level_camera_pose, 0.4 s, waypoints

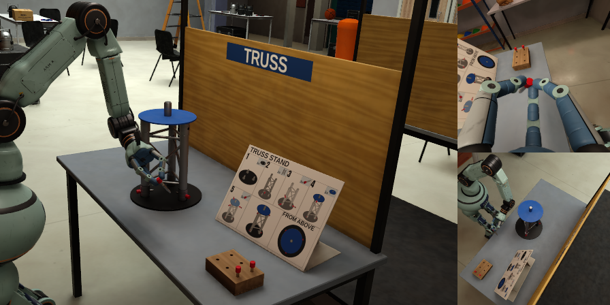R -187 570 1338, 54 44 -72, -75 64 -17, 6, tips 0 -22 146, 6 2 147, -5 2 147. Base. Camera 1484, 2 33 94, 100 -6 0
R453642584554544428425564483006t500500500i500500500m500500500 B500500500

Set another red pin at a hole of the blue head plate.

R427634608564538433449586499014t500514493i478488484m521489484
